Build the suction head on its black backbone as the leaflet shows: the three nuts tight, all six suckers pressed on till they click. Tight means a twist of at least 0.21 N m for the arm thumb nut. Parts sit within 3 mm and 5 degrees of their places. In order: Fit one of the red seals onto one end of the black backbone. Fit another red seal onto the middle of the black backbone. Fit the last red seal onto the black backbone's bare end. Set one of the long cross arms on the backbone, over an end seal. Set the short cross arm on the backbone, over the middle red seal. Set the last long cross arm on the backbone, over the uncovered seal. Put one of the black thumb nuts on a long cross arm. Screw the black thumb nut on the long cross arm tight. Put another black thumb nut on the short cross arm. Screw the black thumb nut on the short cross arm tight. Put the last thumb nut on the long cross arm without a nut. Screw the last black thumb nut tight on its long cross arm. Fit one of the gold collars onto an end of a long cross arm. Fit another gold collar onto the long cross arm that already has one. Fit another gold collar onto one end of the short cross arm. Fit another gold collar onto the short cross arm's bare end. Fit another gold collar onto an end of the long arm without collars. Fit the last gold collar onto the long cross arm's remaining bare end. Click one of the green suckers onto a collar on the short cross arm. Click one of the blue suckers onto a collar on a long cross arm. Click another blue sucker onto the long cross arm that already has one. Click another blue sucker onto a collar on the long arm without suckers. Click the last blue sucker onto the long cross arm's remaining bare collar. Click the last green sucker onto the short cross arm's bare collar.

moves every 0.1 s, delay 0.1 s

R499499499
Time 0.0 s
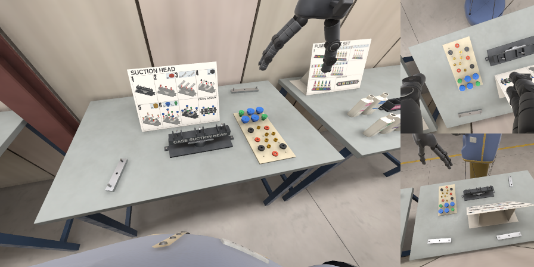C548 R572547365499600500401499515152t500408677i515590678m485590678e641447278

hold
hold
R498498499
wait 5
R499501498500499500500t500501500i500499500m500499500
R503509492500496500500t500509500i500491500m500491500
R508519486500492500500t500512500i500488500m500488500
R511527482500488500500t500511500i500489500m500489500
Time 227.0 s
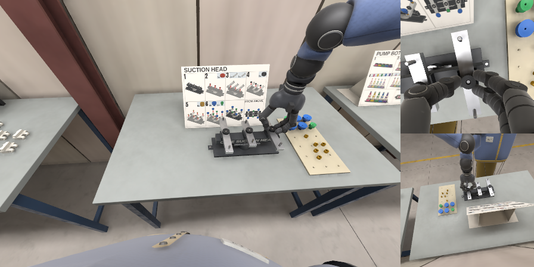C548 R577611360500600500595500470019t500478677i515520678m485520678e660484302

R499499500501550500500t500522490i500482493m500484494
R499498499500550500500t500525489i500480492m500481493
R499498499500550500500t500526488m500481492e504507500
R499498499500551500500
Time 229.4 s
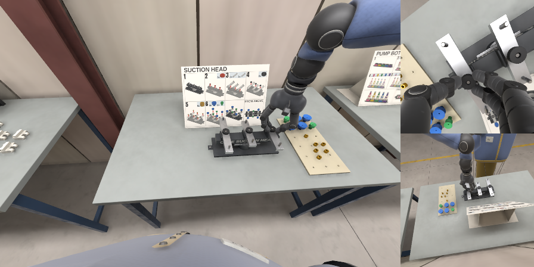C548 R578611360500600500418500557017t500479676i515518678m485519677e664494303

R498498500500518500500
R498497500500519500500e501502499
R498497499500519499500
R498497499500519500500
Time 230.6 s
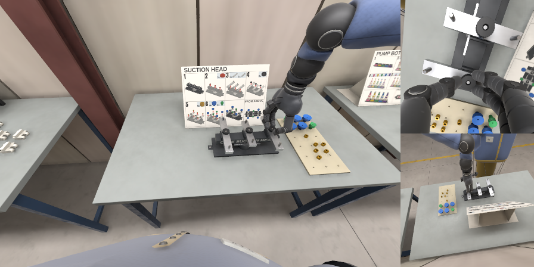C548 R578611359500600499475501597017t500479676i515518678m485519677e665496304

R499497500501506499500
R499499499500499500500
hold
hold
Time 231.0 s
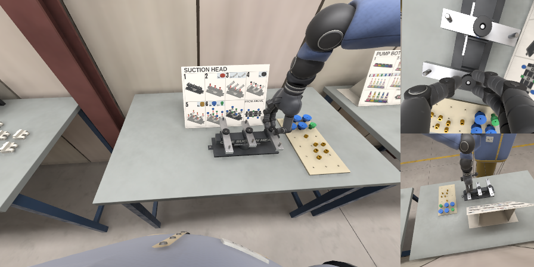C548 R578611359500600500475500597017t500479676i515518678m485519677e665496304

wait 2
Rt500520492i500486495m500485495
Rt500507498i500495499m500495499
Rt500499500i500501500m500501500
Rt500498500i500502500m500502500
Rt500497499i500503499m500503499
Rt500496500i500504500m500504500
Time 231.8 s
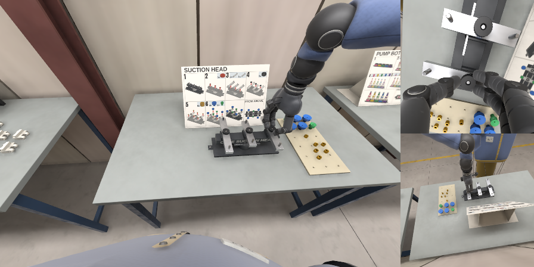C548 R578611359500600500476500597023t500476676i515520678m485522678e665496304

Rt500497500
Ri500503500m500502500
R498497499i500503500m500501500
R498493499m500501500e500494496
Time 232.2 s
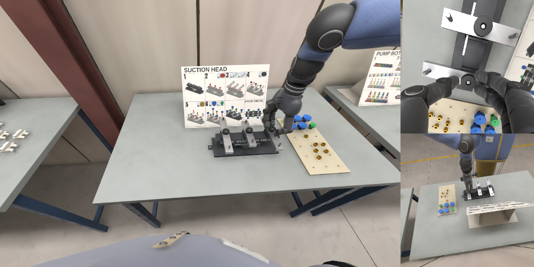C548 R578611359500600500476500597029t500473676i515524678m485525678e665496304

R499487499i500502500e497486493
R499482499500499500500t500499500e496479490
R501478500500496500500e496481489
R507476501500487500500e502488485
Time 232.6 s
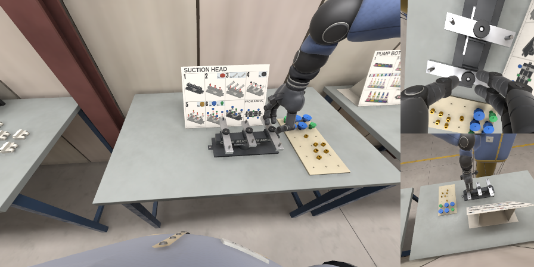C548 R578605360500600500474500596031t500473676i515526678m485526678e663488301

R515476503500478500500e507493482
R522480504500475500500e510496481
R522485504499477499500
R513492502500486499500
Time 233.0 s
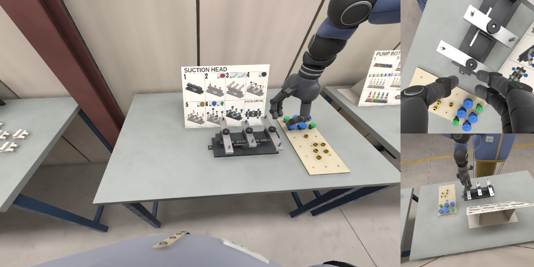C548 R586597361500600500444500583031t500472676i515526678m485526678e666485293

R504496501
R499498499500499499500
hold
R498499499500500500500
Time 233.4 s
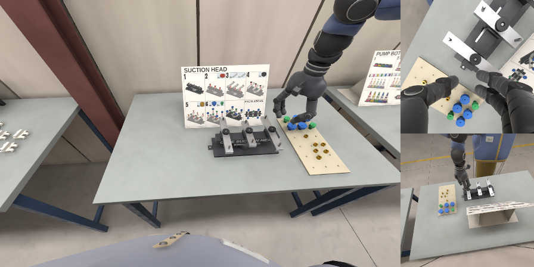C548 R587596362500600500440500580031t500472676i515526678m485526678e666485293

Ri500501500
Rt500491503i500509503m500510503
R499498499t500472507i500526505m500526505
Rt500453505i500548504m500548504
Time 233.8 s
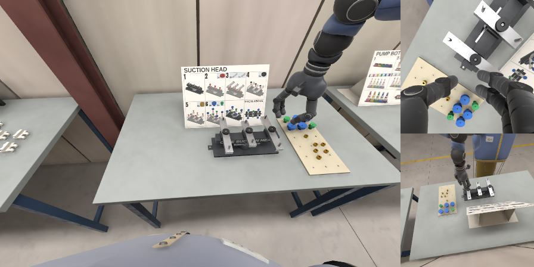C548 R587596362500600500440500580050t500463680i515535681m485535681e666485292

Rt500450499i500550499m500550499
Rt500463494i500536496m500536496
Rt500479494i500522495m500522495
Rt500489496
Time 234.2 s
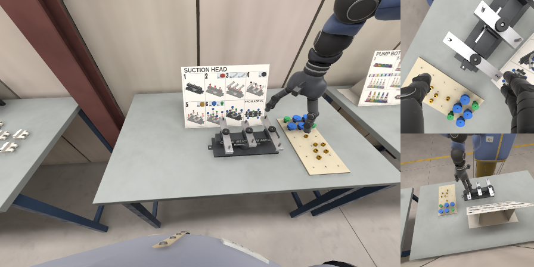C548 R587596362500600500440500580150t500412678i515585680m485584680e667485292

Ri500506498m500506498
R501499500t500503499i500498499m500497499
R509504501500496500500t500512500i500489499m500489499
R519508503500492500500t500512500m500489500
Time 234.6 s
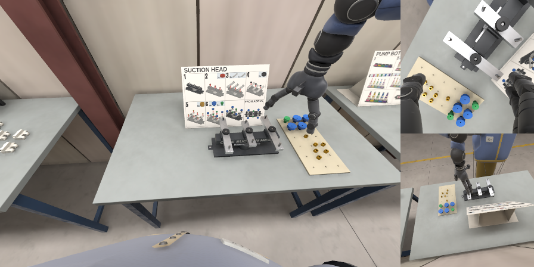C548 R589597362500600500438500579149t500413677i515585679m485584679e668486292

R526511505500489500500t500511500i500489500m500489500
R529513505500487500500t500508500i500489500m500489500e512512489
R529513505500485499500t500506500i500488500m500489500
R529512505500483499500t500505500i500489500m500489500
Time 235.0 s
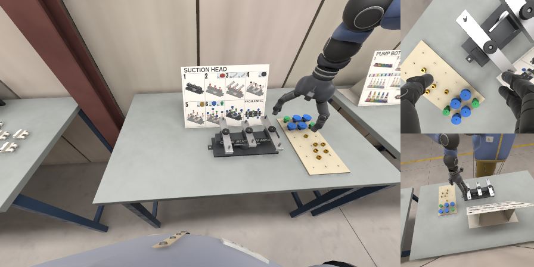C548 R601603365500600499425500566123t500425677i515571678m485570678e672490288

R528512505500483499500t500506500i500489500m500489500
R528513505500483500500t500507500i500488500m500489500
R528514505501482500500t500508500i500489500m500489500e510511490
R529514505501482499500t500508500i500488500m500488500
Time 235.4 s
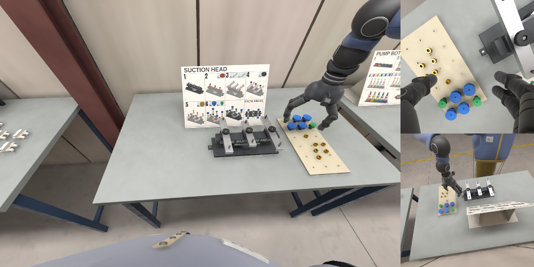C548 R614609367499600499410500544102t500433677i515557678m485557678e676496284

R528513505501483499500t500509499i500488498m500488498
R528514505500484499500t500509500i500488494m500488494
R527516505500485499500t500509500i500488488m500488488
R526517504500486499500t500509500i500487484m500487484e506510496
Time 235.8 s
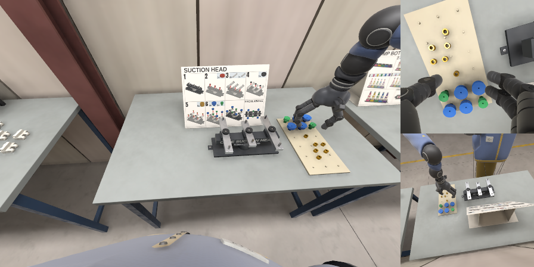C548 R626616370500600499402500521076t500443677i515542672m485542672e679500282

R520517503501489500500t500509499i500489488m500489488e505509496
R514515502501492500500t500511492i500490493m500490493
R507510500t500512487i500491498m500491498
R501504500500499499500t500512483i500488499m500488499
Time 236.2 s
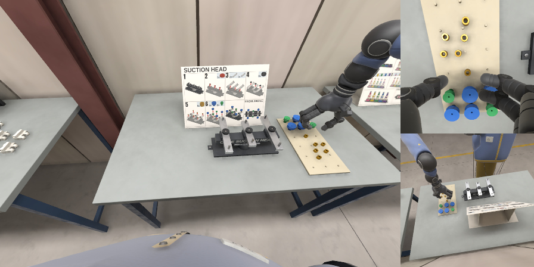C548 R633623371499600500400499509049t500457670i515528660m485528660e681503280

R498501500t500512489i500495500m500495500
R498501500t500509494i500495500m500495500
R499501499t500507498i500497500m500497500
R499501499t500505500
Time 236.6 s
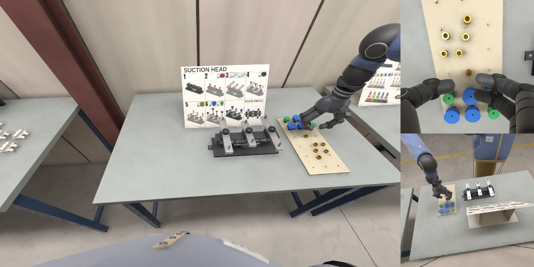C548 R633624372500600499400500509029t500470658i515521660m485521660e681503281

R499502499t500505500
R499502499t500507500
R499501499
R499501499t500505500
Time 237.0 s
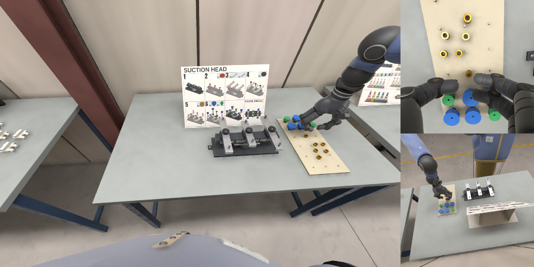C548 R633625371500600500400500509020t500477658i515519660m485519660e681504282

R499501499t500501499i500497499m500497499
R499501499t500502500i500499500m500499500
R499501499t500502499i500498499m500498499
R499502499t500501501i500501501m500501501
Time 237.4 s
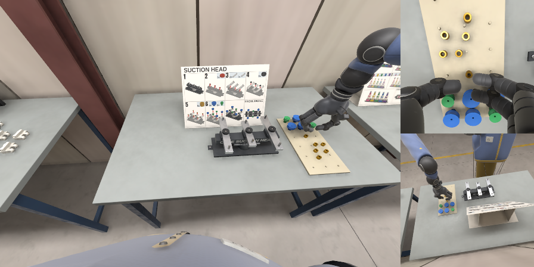C548 R633626371500600500400500509016t500479658i515518660m485518660e681504282

R499502499
R499501499
R498501499i500501500m500501500
R498501499
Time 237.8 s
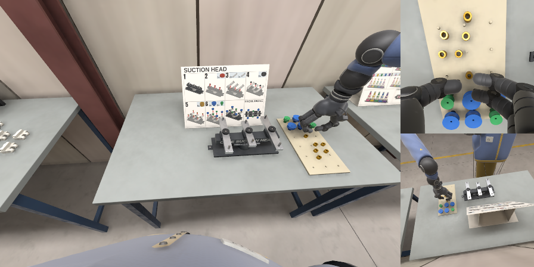C548 R633628371500600500400500509017t500479659i515519660m485519660e681505282

R499501500
R499501500e504510500
R499501499e505514499
R499502498e505514499
